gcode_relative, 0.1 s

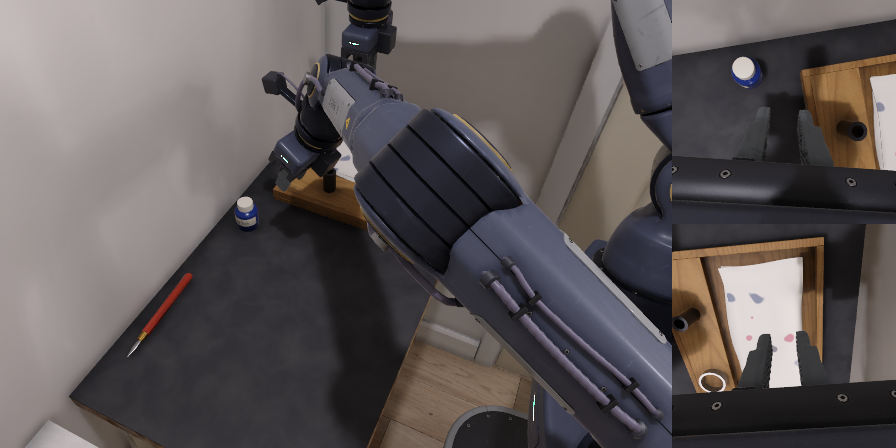R 558 -368 151, 0 0 -100, -6 -100 0, 22. L 600 -142 108, 42 -14 -90, -32 -95 0, 25. Base. Camera 313 424 667, 24 -65 -73, -93 -36 1

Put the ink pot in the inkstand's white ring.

T2 G91 G1 X15.2 Y6.4 Z-3.2 A0.6 B1.5 C0.0 S64.5
